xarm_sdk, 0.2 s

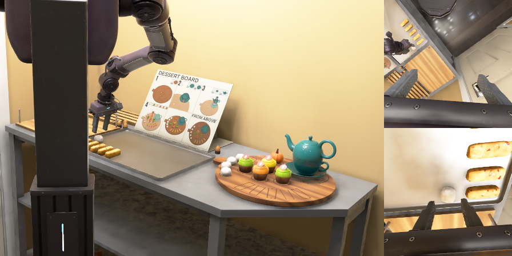R 570 -88 63, 18 16 -97, -67 74 0, 47. L 513 190 591, 0 0 -100, 0 100 0, 110. Base. Camera -1384 -116 665, 94 -17 -29, -16 -99 5
right.set_servo_cartesian([570.5, -87.7, 62.6, 179.9, 14.1, -138.0])
right.set_gripper_position(360)
left.set_servo_cartesian([512.7, 190.3, 591.5, 180.0, -0.1, 180.0])
left.set_gripper_position(850)
base.move(0.0, 0.0, 0.0)

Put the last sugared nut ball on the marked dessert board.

right.set_servo_cartesian([570.1, -87.5, 41.2, 179.9, 14.0, -137.9])
left.set_servo_cartesian([512.5, 190.2, 591.5, 180.0, 0.0, 180.0])
base.move(0.0, 0.2, 0.0)
